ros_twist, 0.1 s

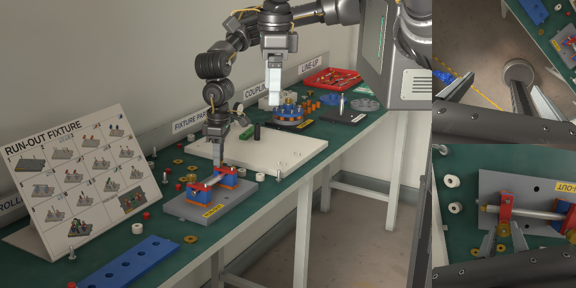R 515 -173 80, 0 0 -100, 22 98 0, 25. L 401 330 442, 0 0 -100, 0 -100 0, 110. Base. Camera 486 1482 781, 2 -93 -37, -100 -2 0

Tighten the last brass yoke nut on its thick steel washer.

right_twist: {linear: {x: 0.000, y: 0.000, z: 0.000}, angular: {x: 0.00, y: 0.00, z: 1.78}}
right_gripper: {position: 0.040}
left_twist: {linear: {x: 0.000, y: 0.000, z: 0.000}, angular: {x: 0.00, y: 0.00, z: 0.00}}
left_gripper: {position: 0.110}
cmd_vel: {linear: {x: 0.000, y: 0.000}, angular: {z: 0.00}}
